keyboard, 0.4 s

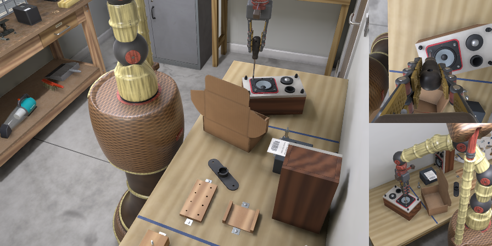R 246 658 1194, 0 100 -1, 97 0 -25, 29. Base. Camera 935, -5 66 75, 100 7 0

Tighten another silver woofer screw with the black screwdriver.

> f5 w1 q33 j1 x8
